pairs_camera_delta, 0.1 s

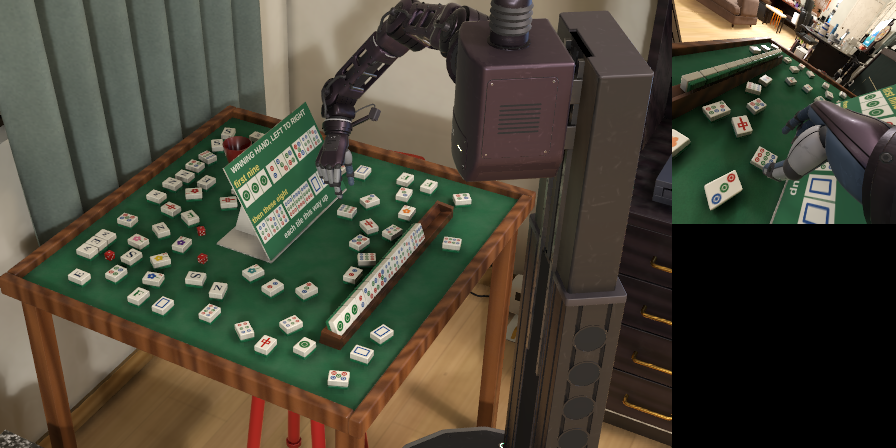R 20 -79 2383, 23 86 45, -40 50 -76, 31, tips 13 9 105, 13 70 105, 6 37 62, -9 34 55, -18 33 50. Base. Camera 1367, 0 -82 -57

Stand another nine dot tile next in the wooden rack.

position x=-1 y=+6 z=+6 rotation rx=+0.9 ry=+0.7 rz=-0.1 grip=+1 thumb thumb_x=+0 thumb_y=+0 thumb_z=+0 index index_x=+0 index_y=+0 index_z=+0 middle middle_x=+0 middle_y=+0 middle_z=+0 ring ring_x=+0 ring_y=+0 ring_z=+0 little little_x=+1 little_y=+0 little_z=-1 | base forward=+0 left=+0 turn_left=+0.0
